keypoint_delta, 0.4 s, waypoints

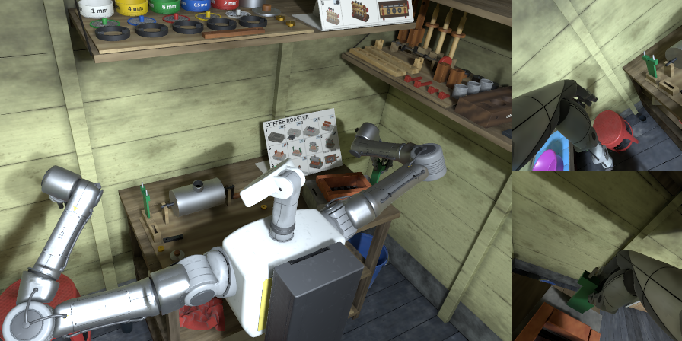R 616 1011 1507, 3 100 6, 97 -4 24, 3, tips 17 39 134, 25 58 136, 7 58 136, -11 54 131. L -499 880 955, 0 100 0, 49 0 -87, 104, tips 9 10 133, 25 -112 135, 7 -113 135, -11 -113 131. Base. Camera 1202, 4 58 82, 100 -7 0

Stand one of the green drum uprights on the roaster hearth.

R499509499505500502496500500t500520493i498488495m499493496r500499500 L500500500500500500500500500 B501500500
